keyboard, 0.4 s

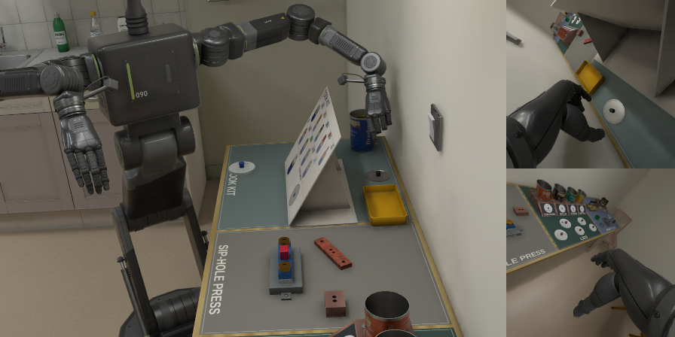R -394 590 1245, 1 100 0, 43 0 -90, 96, tips 15 -12 123, 21 106 124, 4 106 125, -13 107 122, -28 104 102. L 321 794 1819, 15 99 -3, 22 0 97, 45, tips 15 -4 125, 15 -84 126, 6 -44 74, -10 -40 66, -21 -39 59. Base. Camera 925, -4 43 90, 100 8 0

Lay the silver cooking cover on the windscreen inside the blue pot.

L> d2 f53 s22 e2 l1 x22 thumb 0 -13 0 index 0 9 0
